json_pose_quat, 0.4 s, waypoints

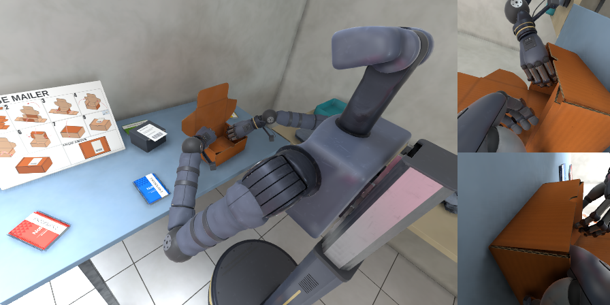R 554 -135 31, 69 5 -72, -11 99 -4, 7, tips 13 36 123, 21 57 124, 5 58 124, -12 57 121, -27 57 109. L 527 60 82, 60 -20 -78, -12 93 -34, 40, tips 14 -23 123, 20 -77 125, 4 -78 125, -12 -79 122, -28 -80 109. Base. Camera -70 521 703, 52 -55 -65, -62 -77 15
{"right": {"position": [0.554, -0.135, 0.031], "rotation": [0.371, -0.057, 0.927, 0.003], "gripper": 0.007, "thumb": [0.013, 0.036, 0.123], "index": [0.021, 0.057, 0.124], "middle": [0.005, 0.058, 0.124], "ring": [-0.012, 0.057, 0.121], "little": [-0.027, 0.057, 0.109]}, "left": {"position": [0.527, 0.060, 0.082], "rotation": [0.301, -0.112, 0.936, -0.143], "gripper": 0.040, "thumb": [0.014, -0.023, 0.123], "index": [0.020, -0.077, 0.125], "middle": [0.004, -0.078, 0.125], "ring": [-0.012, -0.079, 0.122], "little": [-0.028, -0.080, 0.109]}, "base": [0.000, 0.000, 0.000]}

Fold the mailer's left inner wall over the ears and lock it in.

{"right": {"position": [0.557, -0.138, 0.018], "rotation": [0.380, -0.063, 0.923, 0.010], "gripper": 0.000, "thumb": [0.016, 0.044, 0.121], "index": [0.021, 0.055, 0.123], "middle": [0.004, 0.057, 0.124]}, "left": {"position": [0.528, 0.062, 0.058], "rotation": [0.351, -0.078, 0.933, -0.022], "gripper": 0.012, "thumb": [0.017, -0.041, 0.120], "index": [0.021, -0.062, 0.124], "middle": [0.004, -0.069, 0.124], "ring": [-0.012, -0.071, 0.122], "little": [-0.028, -0.073, 0.109]}, "base": [0.000, 0.000, -0.001]}
